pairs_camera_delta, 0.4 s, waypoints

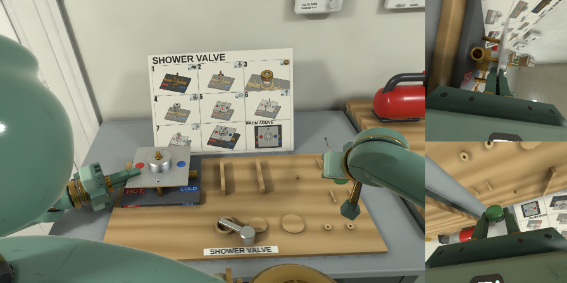R 280 69 660, 13 21 97, -99 -6 14, 32. L -194 82 755, 90 -30 31, -5 -78 -62, 4. Base. Camera 599, -5 -78 -62

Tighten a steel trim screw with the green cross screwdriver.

R: position x=-150 y=-75 z=-12 rotation rx=-16.1 ry=+13.7 rz=+18.5 grip=-32 | L: position x=+0 y=+0 z=-1 rotation rx=-0.2 ry=+0.0 rz=+0.1 grip=-4 | base forward=+0 left=+0 turn_left=+0.0
